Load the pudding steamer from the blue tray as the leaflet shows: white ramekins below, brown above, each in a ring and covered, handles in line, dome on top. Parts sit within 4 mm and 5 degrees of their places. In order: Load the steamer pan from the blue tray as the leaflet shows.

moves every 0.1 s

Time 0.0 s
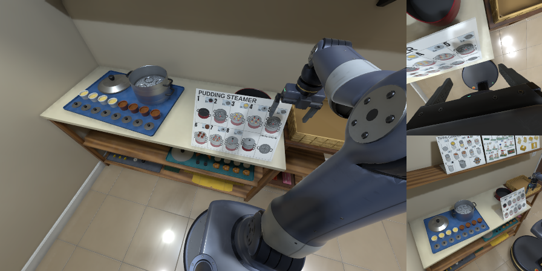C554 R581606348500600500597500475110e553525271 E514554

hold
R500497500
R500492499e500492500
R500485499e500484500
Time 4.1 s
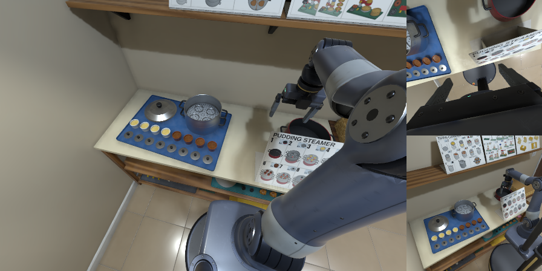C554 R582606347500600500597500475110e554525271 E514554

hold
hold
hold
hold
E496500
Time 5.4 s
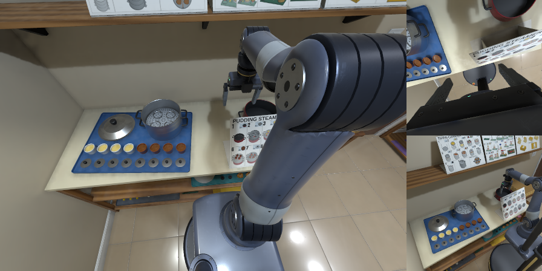C554 R538606368500600500600500510110e537525286 E494554

hold
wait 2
R497502501500501500460
R492505502500503500460
R484509505500505500460
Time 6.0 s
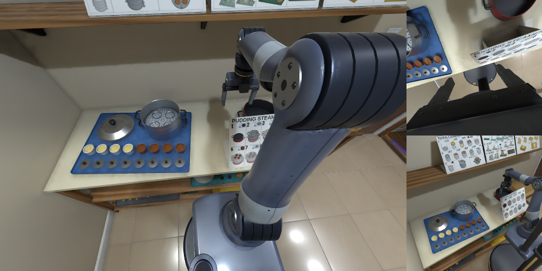C554 R536607368500600500600500508097e536526287 E494554

R476513507500507500460
R467518510500510500460
R461521512500512500460
R458524512500512501460
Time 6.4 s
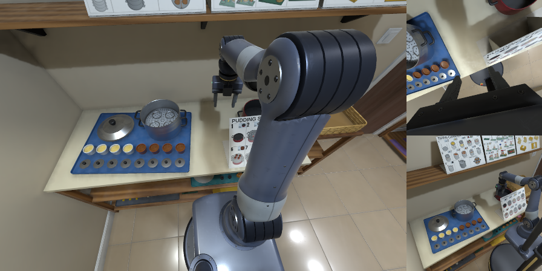C554 R522615373501600499600499494061e533528294 E494554

R457524512501513501467
R457524513501513500500
R457524513500513500500
R457524513500513501500
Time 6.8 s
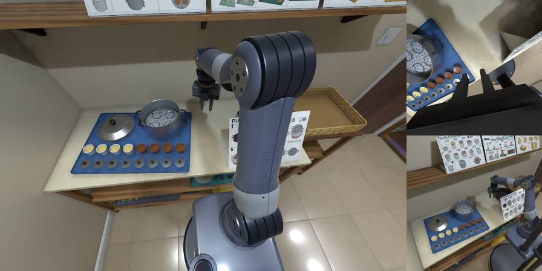C554 R503625379501600500597499474028e525533305 E494554

R458524513500513501500
R458524513501513501500
R457524513501513501500
R457523512500513501500
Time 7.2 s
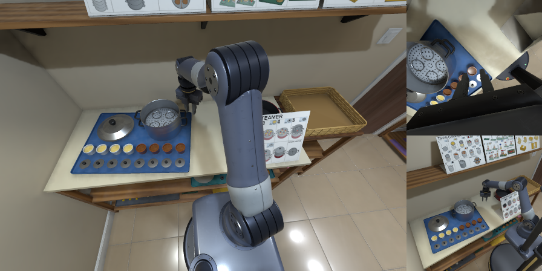C554 R484636385500600500590499455028e515541315 E494554

R458523512500513500500
R458524512501512500500
R460523512501512501500
R465519511501511501500
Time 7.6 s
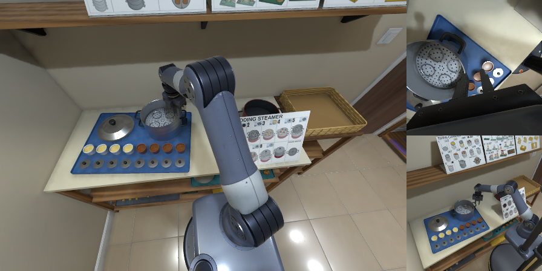C554 R466647390501600500579499439028e504552324 E494554

R473514508500508501500
R482509505500505501500
R490506503501504500500
hold
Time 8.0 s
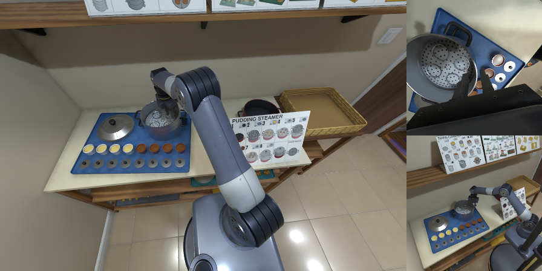C554 R457652393501600500573500432028e498559327 E494554

hold
R501499499
hold
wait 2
R502498499
